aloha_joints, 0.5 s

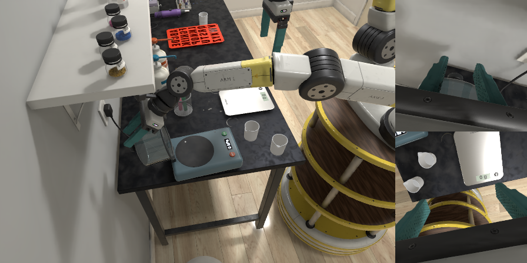R joints -7 3 -1 106 -10 72 9, 486 -166 345, 0 0 -100, 0 -100 0, 110. L joints -10 70 6 33 -39 37 33, 989 30 200, 73 5 -68, 7 -100 0, 44. Camera 820 580 824, -6 -65 -76, -99 15 -5
[-0.179, 1.220, 0.109, 0.568, -0.682, 0.642, 0.572, 0.40, -0.114, 0.058, -0.016, 1.849, -0.168, 1.251, 0.151, 1.00]

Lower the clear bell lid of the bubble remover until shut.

[-0.187, 1.180, 0.064, 0.684, -0.701, 0.565, 0.641, 0.40, -0.113, 0.059, -0.016, 1.848, -0.167, 1.253, 0.151, 1.00]
